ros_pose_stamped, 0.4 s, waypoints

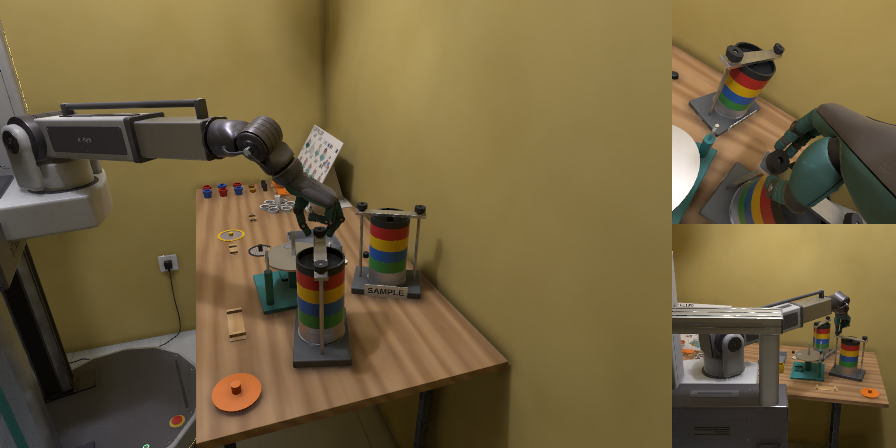R 542 -537 1017, -1 2 -100, 93 -38 -1, 31, tips 15 25 122, 24 71 123, 7 71 122, -9 31 77, -18 31 68. Base. Camera 204 -1240 1376, 43 80 -40, 88 -48 0
pose: {position: {x: 0.5421, y: -0.5369, z: 1.0170}, orientation: {x: -0.830, y: -0.558, z: -0.001, w: 0.009}}
gripper: {position: 0.0311}
thumb: {thumb_x: 0.0154, thumb_y: 0.0246, thumb_z: 0.1215}
index: {index_x: 0.0238, index_y: 0.0708, index_z: 0.1229}
middle: {middle_x: 0.0065, middle_y: 0.0707, middle_z: 0.1225}
ring: {ring_x: -0.0086, ring_y: 0.0308, ring_z: 0.0768}
little: {little_x: -0.0176, little_y: 0.0310, little_z: 0.0677}
base: {forward: 0.0000, left: 0.0000, turn_left: 0.000}

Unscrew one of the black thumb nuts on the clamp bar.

pose: {position: {x: 0.5423, y: -0.5348, z: 1.0181}, orientation: {x: -0.982, y: -0.186, z: 0.003, w: 0.002}}
gripper: {position: 0.0305}
thumb: {thumb_x: 0.0154, thumb_y: 0.0259, thumb_z: 0.1216}
index: {index_x: 0.0238, index_y: 0.0692, index_z: 0.1229}
middle: {middle_x: 0.0065, middle_y: 0.0692, middle_z: 0.1225}
ring: {ring_x: -0.0087, ring_y: 0.0313, ring_z: 0.0775}
little: {little_x: -0.0178, little_y: 0.0327, little_z: 0.0707}
